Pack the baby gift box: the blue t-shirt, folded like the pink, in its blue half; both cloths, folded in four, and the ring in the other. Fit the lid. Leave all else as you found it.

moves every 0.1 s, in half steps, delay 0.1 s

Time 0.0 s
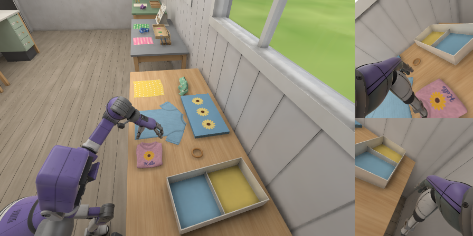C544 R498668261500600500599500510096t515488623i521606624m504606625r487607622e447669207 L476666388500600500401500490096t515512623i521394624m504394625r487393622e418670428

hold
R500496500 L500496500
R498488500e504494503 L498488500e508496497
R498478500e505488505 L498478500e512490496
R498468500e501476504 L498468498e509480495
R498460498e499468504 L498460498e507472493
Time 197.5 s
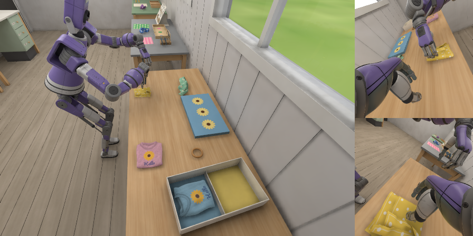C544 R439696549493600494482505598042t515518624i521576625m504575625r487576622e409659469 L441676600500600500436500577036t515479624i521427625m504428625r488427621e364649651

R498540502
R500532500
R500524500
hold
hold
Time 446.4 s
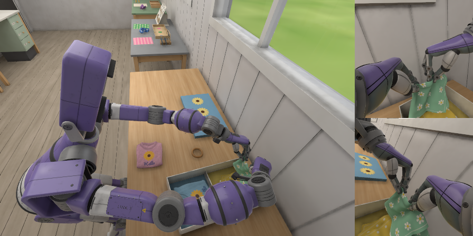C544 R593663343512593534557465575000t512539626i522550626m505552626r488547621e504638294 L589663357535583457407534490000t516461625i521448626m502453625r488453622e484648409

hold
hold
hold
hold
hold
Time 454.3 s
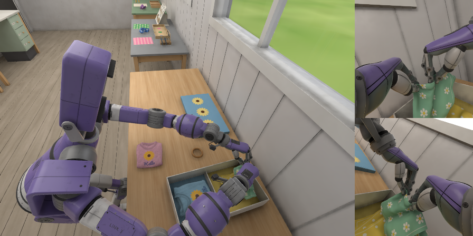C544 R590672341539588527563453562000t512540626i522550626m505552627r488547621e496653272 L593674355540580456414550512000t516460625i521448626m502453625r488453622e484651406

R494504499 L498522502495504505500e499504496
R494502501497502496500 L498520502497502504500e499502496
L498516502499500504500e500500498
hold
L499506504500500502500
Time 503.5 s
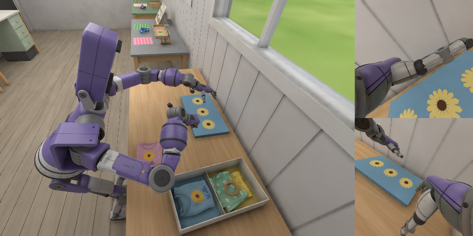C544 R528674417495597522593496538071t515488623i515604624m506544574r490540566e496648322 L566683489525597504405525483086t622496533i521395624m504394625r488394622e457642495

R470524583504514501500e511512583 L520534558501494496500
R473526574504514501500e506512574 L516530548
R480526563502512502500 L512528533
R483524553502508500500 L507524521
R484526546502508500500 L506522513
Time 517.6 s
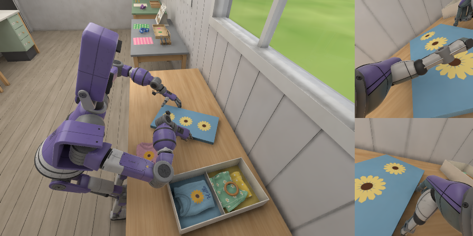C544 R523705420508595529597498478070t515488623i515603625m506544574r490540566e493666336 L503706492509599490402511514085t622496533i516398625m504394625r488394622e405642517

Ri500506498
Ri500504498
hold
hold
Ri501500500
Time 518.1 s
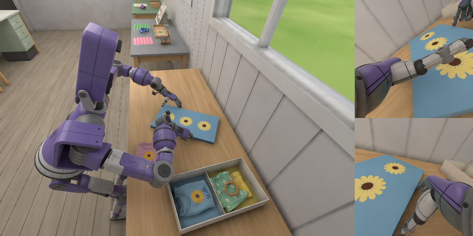C544 R523705421508595529598498478073t515488623i515609622m506544574r490540566e493666336 L503706492509599490402511514085t622496533i516398625m504394625r488394622e405642517

hold
Ri500498501
Ri500498501
Ri500497501
Ri500496501
Ri500496501
Ri500496501
Ri500495501
Ri500495502
Ri500501500
Ri500505499
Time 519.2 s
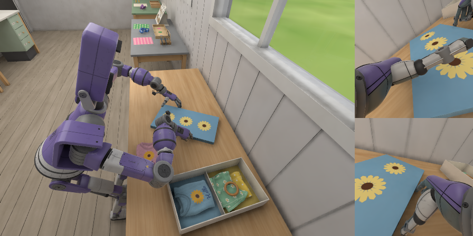C544 R523705421508595529598498478069t515488623i515600625m506544574r490540566e493666336 L503706492509599490402511514085t622496533i516398625m504394625r488394622e405642517

Ri500506498
Ri500504499
hold
hold
hold
hold
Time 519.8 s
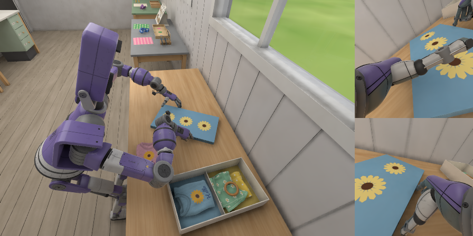C544 R523705421508595529598498478072t515488623i515606623m506544574r490540566e493666336 L503706492509599490402511514085t622496533i516398625m504394625r488394622e405642517

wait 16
R498500500500502500500 L502496500
L504492501
R496500501502502500500 L510488503498502502500
R494500503 L516484502496504503500
R492500503500504500500 L523482503494504503500
R492500503 L529484504494504503500
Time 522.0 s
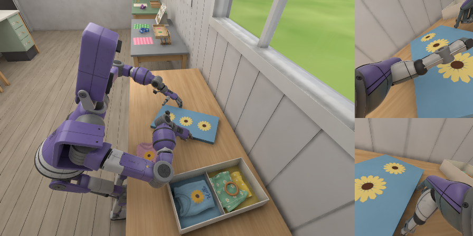C544 R522705421509595530597498476072t515488623i515606623m506544574r490540566e493667337 L505704492508599488402510515084t622496533i516398625m504394625r488394622e407642517

R492500503500504500500 L533486504494506503500
R494502503500504500500 L537486503494506503500
R494500503500504500500 L546486500493508505500
R492500501500504500500 L554488495491508505500e561510488
R492500503500504500500 L565492489491508507500e576508482
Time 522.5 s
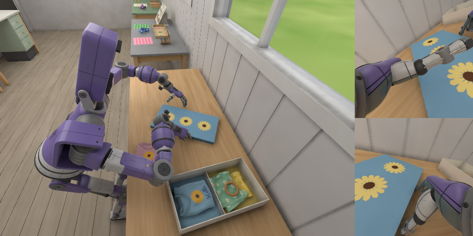C544 R520705421510595530596498473072t515488623i515606623m506544574r490540566e493668339 L514700493504598482402508520084t622496533i516398625m504394625r488394622e416645515

R492500503 L575490486491510507500
R494500503500504500500 L578492482489512508500
R494500503 L578494480489510508500
L562498482493508505500
R498500500498502500500 L543498488494504503500
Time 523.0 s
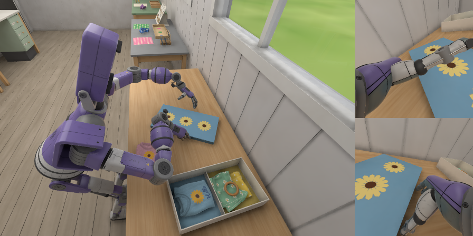C544 R518705422511595529595498470072t515488623i515606623m506544574r490540566e493669341 L533698488494596472404503529084t622496533i516398625m504394625r488394622e440648507

L522498495
L506500499500500500500
L500500502
hold
hold
L500500500
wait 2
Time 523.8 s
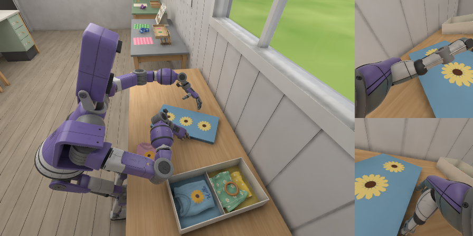C544 R518705422511595528595498469072t515488623i515606623m506544574r490540566e493669341 L539697486493595470405502531084t622496533i516398625m504394625r488394622e447649502

hold
Lt496507518i500499500m500504501r500502500
Lt479517549i499498500m500535493r500525500
Lt453520568i499497499m501557471r501555484
Lt425513565i499497499m502551455r502558458
Lt419500542m501525462r501536447
Lm501507478r501510465
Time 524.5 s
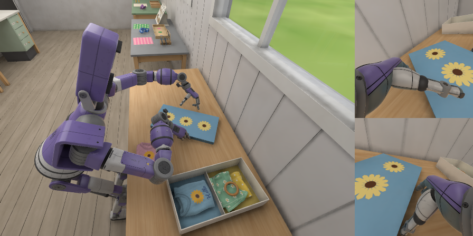C544 R518705422511595528595498469072t515488623i515606623m506544574r490540566e493669341 L539697486493595470405502531080t576518604i516398625m505449598r489449604e447649502

Lr501501485
Lt488497501m500500495r501500495
Lt493499500
Lm500500499
hold
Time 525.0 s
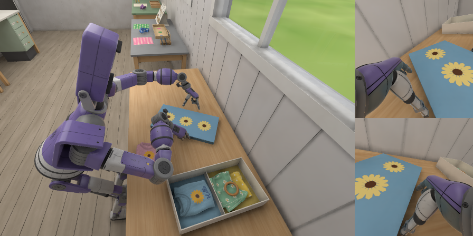C544 R518705422511595528595498469072t515488623i515606623m506544574r490540566e493669341 L539697486493595470405502531072t517512623i515394624m506456574r490459566e447649502

hold
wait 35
L499510496
L497520492
L497526492
L497526494
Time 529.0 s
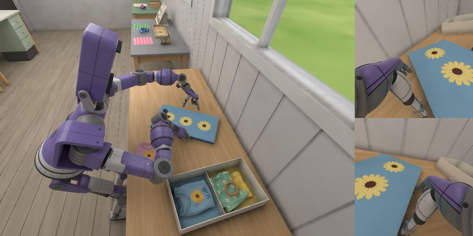C544 R518705422511595528595498469072t515488623i515606623m506544574r490540566e493669341 L538699486492595470405502531072t515512623i515394624m506456575r490459566e447650502

L499522494
R500500502 L499518494
R501500504 L499512494
R501500506 L497506494
R501500506 L497502496
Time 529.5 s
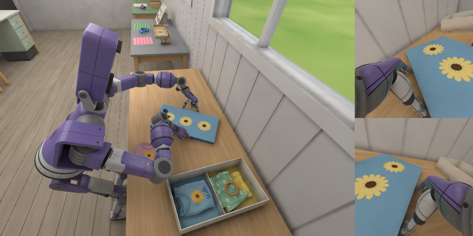C544 R518705423511595528595498469072t515488623i515606623m506544574r490540566e493669342 L538705484492595470405502531072t515512623i515394624m506456575r490459566e447652501

hold
L500500498
Rt501500500
hold
Rt502500500
hold
Lt501500500
Li501501500
Rt502500500
Rt502501500
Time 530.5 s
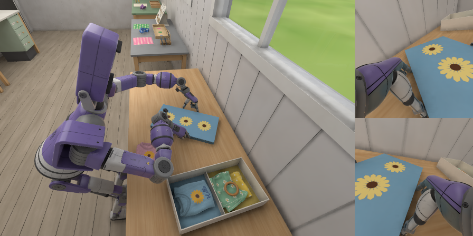C544 R518705423511595528595498469072t515488622i515606623m506544574r490540566e493669342 L538705483493595470405502531072t515512623i515394624m506456575r490459566e446653502

Rt502503500
Rt502504501
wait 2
Rt503502500 Lt501499500
Rt503501500
hold
Li501502501
Lt502499500i501504501
Lt502497500i500505501
Lt502497501i500505502
Li500505502
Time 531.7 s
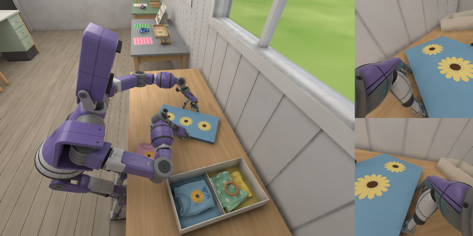C544 R518705423511595528595498469069t515491623i515606623m506544574r490540566e493669342 L538705483493595470405502531069t515511623i515398624m506456575r490459566e446653502

Li501505501
Lt502498500
Li501502500
hold
Rt503500500 Lt502498501i501502501
hold
Li501503501
Lt502499500
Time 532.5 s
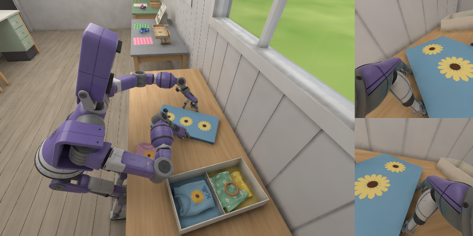C544 R518705423511595528595498469069t515491623i515606623m506544574r490540566e493669342 L538705483493595470405502531064t515509623i516403626m506456575r490459566e446653502

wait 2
Li500501500
hold
R502500502 L500500498
R503500504 L499500496i501500500
R501498506 L499500496
R501498506t504500500i501499500e503492504 L497500494
R503500506 L497500494
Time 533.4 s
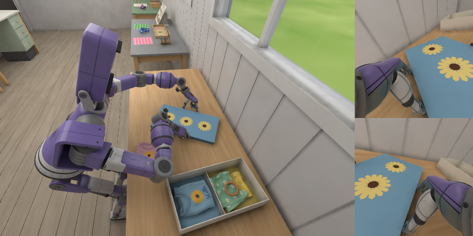C544 R518705424511595528595498469069t514491623i514606623m506544574r490540566e493669343 L538705483493595470405502531063t515508623i515404626m506456575r490459566e446653502

Lt504499500
Rt506501501 L499502494i502502501
hold
Rt507501501
Ri503500500 Lt505500501
Lt506500500
Rt508501500i503499501 Li503501500
Ri503497501
Ri503495502
Ri503494502
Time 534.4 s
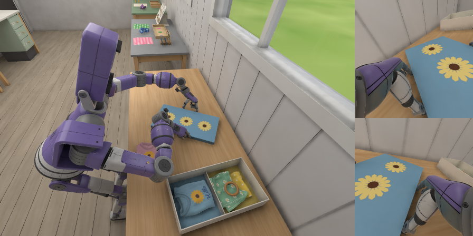C544 R519705424511595528595498469068t515491623i515605623m506544574r490540566e493668343 L538705483493595470405502531063t514507623i515403625m506456575r490459566e446652502

Rt508500500i503492502
Ri503491503 Lt505500500i503502501
R499500504502500500500i502491503
Ri502491503 Li503503501
Rt506501500i502491502
R501500506 Li503503501
hold
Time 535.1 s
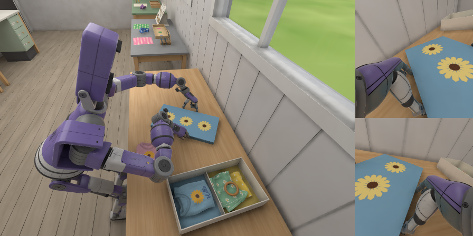C544 R519705424512595528595498469065t516490622i515597626m506544574r490540566e493668343 L538705483493595470405502531063t514508623i515404626m506456575r490459566e446652502

Rt505502501i503496501
hold
Rt505502501
Rt504502500i503497501
hold
Li504502501
Rt506501500
Rt505501501i503497501
Rt504501501
Li503501500
Rt504502500i503498501
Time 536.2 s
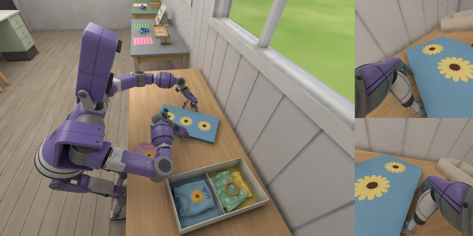C544 R519705424511595528595498469065t515490622i515597626m506544574r490540566e493668343 L538705483493595470405502530063t514508623i516404626m506456575r490459566e446652502

Li503500500
hold
Rt506501500i504498500 Li503501501
Rt505501500i504499500
Rt504501500 Li503502501
hold
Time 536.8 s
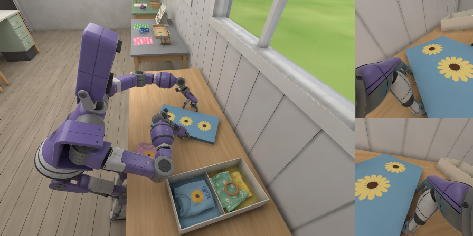C544 R519705424511595528595498468065t514491622i515598625m506544574r490540566e493668343 L538705483493595470405502530063t514508623i516404626m506456575r490459566e446652502

Li503501500
Ri503497501
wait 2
Ri504496502
hold
Ri504495501
Ri503496501 Li502502501
Ri503497501
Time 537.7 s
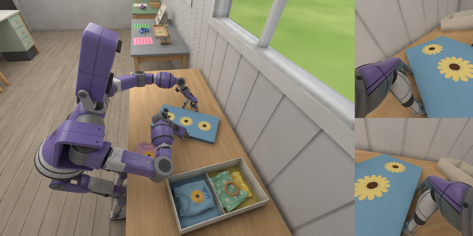C544 R519705424512595528595498468064t514491622i516597626m506544574r490540566e493668343 L538705483493595470405502530063t514508623i516403626m506456575r490459566e446652502

Li502502501
Ri503498501
hold
Ri503499500
Ri503500500
Li503501500
Ri503500500
Li503500500
hold
Li503501501
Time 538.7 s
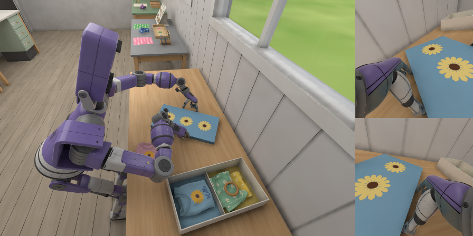C544 R519705424511595529595498468065t514492622i515599625m506544574r490540566e493668343 L538705483493595470405502530063t514508623i515403626m506456575r490459566e446652502

Ri503499501
Ri503498501
hold
hold
Ri503498501
Li503500500
hold
Li503499500
hold
Ri503499500
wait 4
Ri503498501
Ri503497501
hold
Ri503497501
Ri503496501
hold
hold
R499496504 L499498494i504500500
R499494504i503496502 L499494494
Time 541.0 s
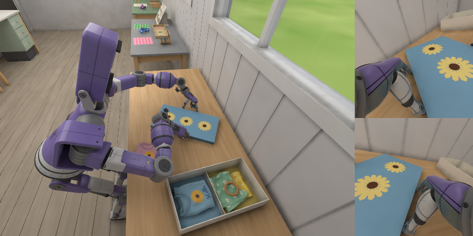C544 R519705424511595528595498468064t514491622i515598625m506544574r490540566e493668343 L538705483493595470405502531063t514508623i515403626m506456575r490459566e446652502

R499488504i503495502 L499488494
R501482504i503495501 L499484494
R501478504i503496501 L499478494i503501501
R499476504i503498500 L501476494
R499476506i503499500 L501476494i502502501
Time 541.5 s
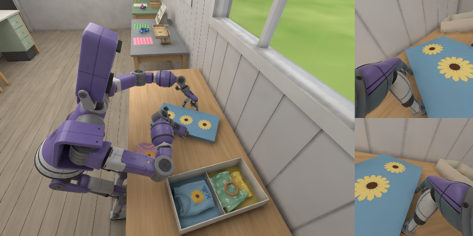C544 R519701424511595528595498468064t515491622i516596626m506544574r490540566e494667343 L537701483493595470405502530063t515508623i516403626m506456575r490459566e445651503

R499478506 L499478494
R501486506i503499501 L499486494
R501492504 Li502501500
Ri503498501 Li502500500
hold
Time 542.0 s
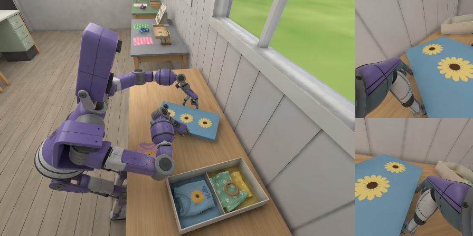C544 R519698424511595529595498469064t515492622i516597626m506544574r490540566e494665344 L538698483493595470405502530063t515508623i516404626m506456575r490459566e445649503

Ri503499500
hold
Ri503500500 Li501501500
hold
Ri503499501
hold
Li502501501
R499500504
Ri502499500 Li502502501
hold
Li502501500
Ri502500500
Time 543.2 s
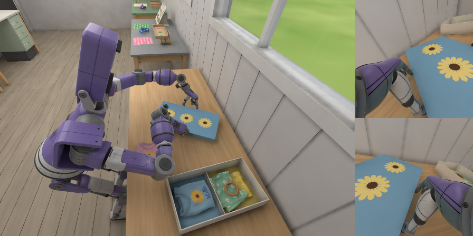C544 R518698424511595529595498469064t515492622i515598626m506544574r490540566e494665344 L538698483493595470405502531063t515508623i515404626m506456575r490459566e445649503

Li502500500
Ri503499501
hold
hold
Ri502498500
Ri502499500
hold
Li502501501
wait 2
Ri503498501 Li503501500
Li503500500
Li503499500
hold
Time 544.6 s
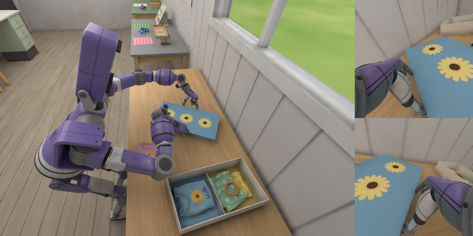C544 R518698424511595529595498469064t515492622i515597626m506544574r490540566e494665344 L538698483493595470405502531063t515508623i516403626m506456575r490459566e445649503

hold
Li502499500
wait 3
Li502498500
hold
Ri503499500
Li501498499
Li501497499
hold
Ri503498501 Li502496499
Ri503497501 Li502497499
hold
Ri503497501
Ri503496501 Li502499500
Li502500500
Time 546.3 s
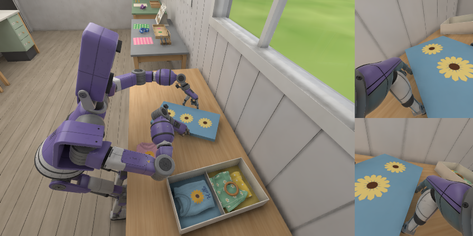C544 R519698424511595529595498468064t515492622i516597626m506544574r490540566e494665344 L537698483492595470405502531063t514507623i515401625m506456575r490459566e445649503

hold
Li502501501
Ri503496501 Li502502501
hold
Ri502495502
hold
Li502502501
Ri503496501
Ri503498500
Ri503499500
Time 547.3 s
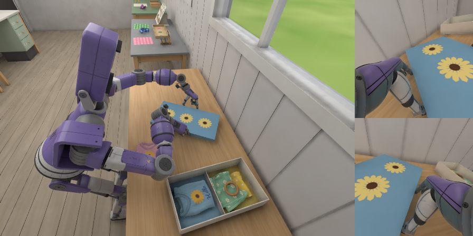C544 R519698424511595529595498468063t515491622i515595627m506544574r490540566e494665344 L537698483493595470405502531063t514508623i515403626m506456575r490459566e445649503

Ri503500500
Ri503500500 Li502501500
Ri503500500
Li502500500
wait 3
Ri503498501 Li502501501
hold
Li502502501
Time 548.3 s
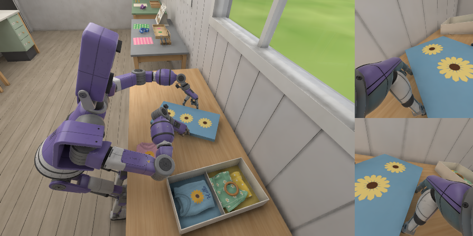C544 R518698424511595529595498469063t515492622i515597626m506544574r490540566e494665344 L538698483493595470405502531063t514508623i515403626m506456575r490459566e445649503

Li502501500
hold
R501498504 L499498494i502499500
R502494500 L499494490
R504490497500496498500 L500490488500498500500
R505484493 L500484484i502500500e497488504
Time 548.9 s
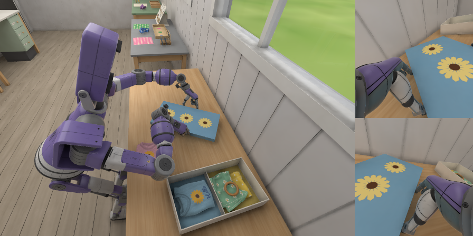C544 R519697423511595529595498469063t515492622i516597626m506544574r490540566e494665343 L537697483493595470405502531063t514508623i515402626m506456575r490459566e445649503

R505480489502496500500 L498480482498498500500e497484506
R506476485502494500500 L497476478498496500500i502499500
R510474481500492500500e507480473 L499474474500494502500i502499500
R511470476500492500500e506476469 L498470470500494500500
R512470472500492500500 L498470466498494500500
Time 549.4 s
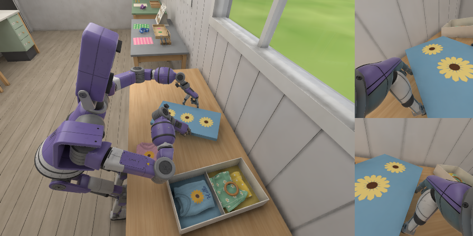C544 R520692419511595529596498472063t515492622i516597626m506544574r490540566e495662338 L537692479494595470404502527063t514508623i515402626m506456575r490459566e444646505

R514472470500490500500i502499500 L497472462498492500500
R517474463502488500500 L499474458500490500500
R521478457502488500500 L498478452500490500500
R524482452500486500500i503499501 L495482448498488500500
R526484448500484500500i503498501e487478433 L495484444498486500500i502499500
